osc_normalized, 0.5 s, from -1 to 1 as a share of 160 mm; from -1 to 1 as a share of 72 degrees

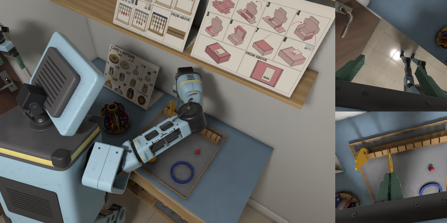R 567 -399 217, 1 0 -100, -35 -94 0, 3. L 377 415 463, 0 1 -100, 0 -100 -1, 110. Base. Camera -287 -538 1157, 63 17 -76, 26 -97 0

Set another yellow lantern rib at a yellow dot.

[-0.141, 0.583, 0.014, 0.001, -0.002, 0.137, 1.00, 0.000, 0.000, 0.000, 0.000, 0.000, 0.000, -1.00, 0.000, 0.000, 0.000]
